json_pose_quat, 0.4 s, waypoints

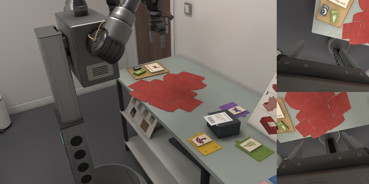R 454 47 347, 0 0 -100, 0 -100 0, 110. L 380 480 333, 0 0 -100, 0 -100 0, 110. Base. Camera -214 -1170 809, 35 80 -48, 90 -44 -8
{"right": {"position": [0.454, 0.047, 0.347], "rotation": [0.001, 1.000, 0.000, 0.000], "gripper": 0.110}, "left": {"position": [0.380, 0.480, 0.333], "rotation": [0.001, 1.000, 0.000, 0.000], "gripper": 0.110}, "base": [0.000, 0.000, 0.000]}

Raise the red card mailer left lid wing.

{"right": {"position": [0.455, 0.045, 0.347], "rotation": [0.000, 1.000, 0.000, 0.000]}, "left": {"position": [0.381, 0.479, 0.333], "rotation": [0.000, 1.000, 0.000, 0.000]}, "base": [0.000, 0.000, 0.050]}
